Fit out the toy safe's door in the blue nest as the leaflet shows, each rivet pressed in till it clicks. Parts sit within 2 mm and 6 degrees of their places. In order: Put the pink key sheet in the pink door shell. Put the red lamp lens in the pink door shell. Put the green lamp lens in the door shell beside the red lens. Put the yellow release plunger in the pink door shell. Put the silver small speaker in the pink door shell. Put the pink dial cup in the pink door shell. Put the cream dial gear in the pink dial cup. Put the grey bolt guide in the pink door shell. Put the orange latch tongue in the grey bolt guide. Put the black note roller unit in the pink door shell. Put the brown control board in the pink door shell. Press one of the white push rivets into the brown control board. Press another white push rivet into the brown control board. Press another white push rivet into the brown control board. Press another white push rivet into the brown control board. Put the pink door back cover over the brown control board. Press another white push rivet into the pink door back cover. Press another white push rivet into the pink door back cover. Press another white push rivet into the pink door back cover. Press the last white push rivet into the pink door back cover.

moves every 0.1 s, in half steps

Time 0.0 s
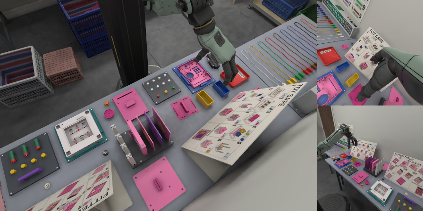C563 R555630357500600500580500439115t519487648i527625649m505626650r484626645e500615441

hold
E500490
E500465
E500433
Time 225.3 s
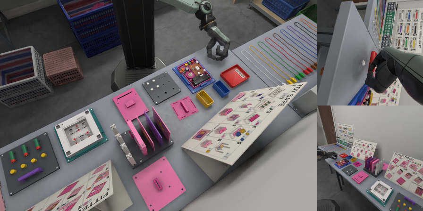C563 R582683412481560422597500476000t522545628i525565631m508552588r487548578e486607473

Rt500500501i500502500
R500500500504500500500t500495500i499507499
R499498502511500497500t500491501i499510500
R501496503517502496500t500492500i499509500
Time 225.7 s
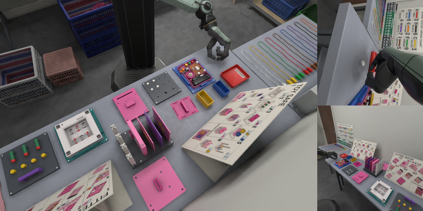C563 R582683412482563425597500476000t522542629i524571630m508552590r487549580e485607473

R501496503524502496500
R501494503530502493500
R501494503531502491500
R501494503533502492500
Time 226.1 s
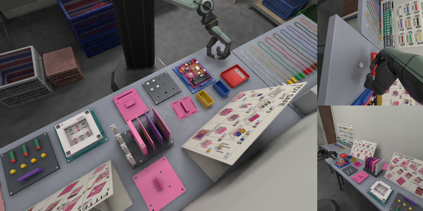C563 R582682414484578440597500475007t522538629i524576630m508552590r487549580e482608473

R501494503533502492500
R503494502533502492500
R503496502534502490500
R502496501534502490500
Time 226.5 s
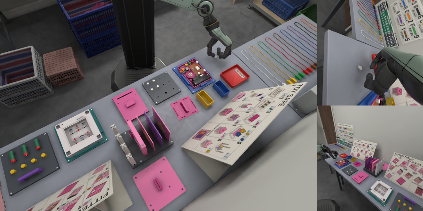C563 R583682415490592462596500474007t522537629i524576630m508552590r487549580e481608472

R501496503533502492500
R501496503533502492500
R501496503534502490500
R501498503531502491500
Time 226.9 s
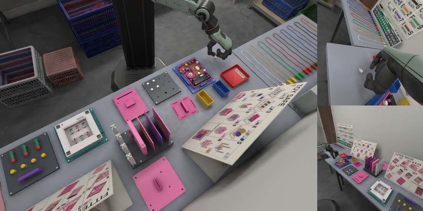C563 R583681417496599487596500473007t522537629i524576630m508552590r487549580e481607470

R502498501528502493500
R500498500519502495500
R500498500512502496500
hold
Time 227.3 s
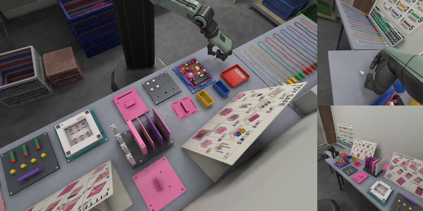C563 R584681418501600502596500471007t522537629i524576630m508552590r487549580e483607468

R500500500503500499500
hold
R500500500
hold
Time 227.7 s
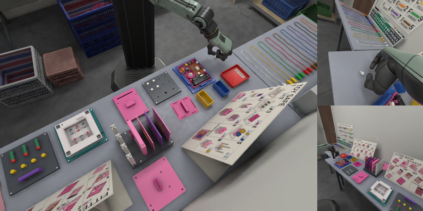C563 R584681418501600504596500471007t522537629i524576630m508552590r487549580e483607467

R499502502504500500500
R499502502510502499500
R502502501515504495500
R502506501520504494500
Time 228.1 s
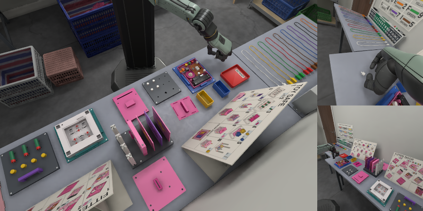C563 R584682419504599512595500469007t522537629i524576630m508552590r487549580e484607466

R499508502525506494500
R502506501527506491500
R501508503530506490500
R500510504530508490500
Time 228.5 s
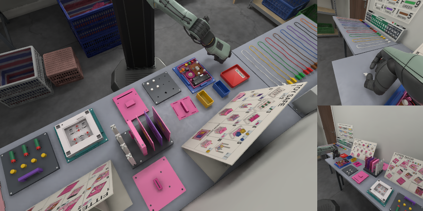C563 R585683420512594533594500465007t522537629i524576630m508552590r487549580e486606463

R501510503530508490500
R499510502528506489500
R499510502522506490500
R502512501519504493500
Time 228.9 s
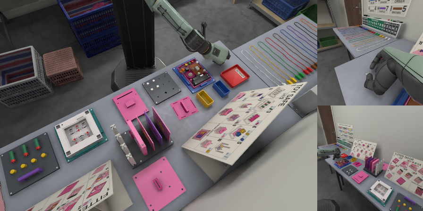C563 R585685422521584549592500461007t522537629i524576630m508552590r487549580e488605458

R502516501513502494500
R500516500508502498500
R499516502503502499500
R499514502
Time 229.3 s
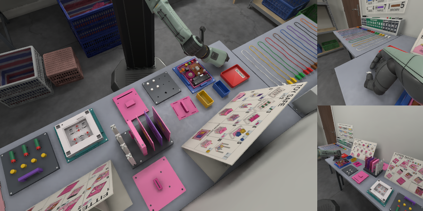C563 R585689422524581554591500459007t522537629i524576630m508552590r487549580e490604455

R499512502500500500500
R500508500
R500508500
hold
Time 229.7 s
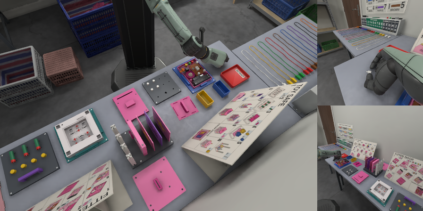C563 R585690422524582553591499459007t522537629i524576630m508552590r486548579e491604454

hold
Rt500504500i500498500
Rt500506500i500495500
hold
